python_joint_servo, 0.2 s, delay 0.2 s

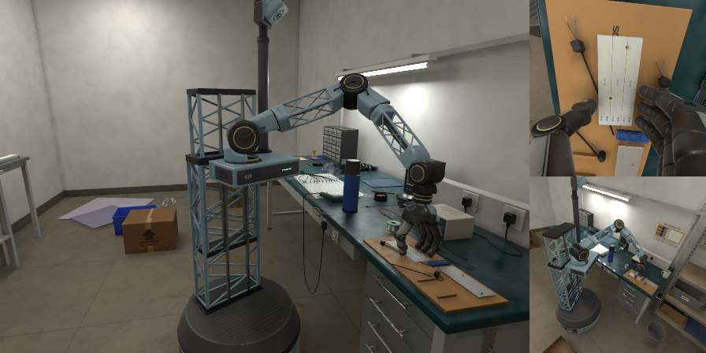R joints -61 66 -51 97 -118 -52 98, 679 308 35, -1 -3 -100, 41 91 -3, 65, tips 0 -46 176, 30 43 178, 0 43 178, -30 43 178. Torso joints 512. Base. Camera 1114 -715 548, -76 60 -25, 62 78 0
arm.servo_j([-1.069, 1.149, -0.890, 1.688, -2.055, -0.903, 1.705])
arm.gripper.move(0.065)
arm.move_thumb(0.000, -0.046, 0.176)
arm.move_index(0.030, 0.043, 0.178)
arm.move_middle(0.000, 0.043, 0.178)
arm.move_ring(-0.030, 0.043, 0.178)
torso.move(0.512)
base.move(0.000, 0.000, 0.000)

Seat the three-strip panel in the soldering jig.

arm.servo_j([-1.071, 1.151, -0.892, 1.688, -2.056, -0.902, 1.708])
arm.gripper.move(0.055)
arm.move_thumb(0.000, -0.041, 0.176)
arm.move_index(0.030, 0.038, 0.178)
arm.move_middle(0.000, 0.038, 0.178)
arm.move_ring(-0.030, 0.038, 0.178)
